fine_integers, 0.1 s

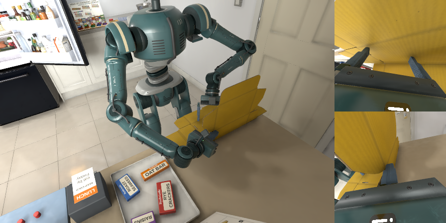R 486 -29 934, -23 95 -22, 97 22 -7, 0. L 366 58 879, 44 -43 -79, 67 74 -2, 110. Base. Camera 865 -446 1513, -69 36 -63, 52 85 -8
48637,-2927,93355,-12207,-14370,-8933,0,36627,5842,87927,8907,23470,-3363,10975,0,0,0

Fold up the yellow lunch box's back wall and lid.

46872,-2555,92717,-11652,-15033,-7086,0,36363,5994,86281,8831,23985,-3958,11000,11,-7,-4
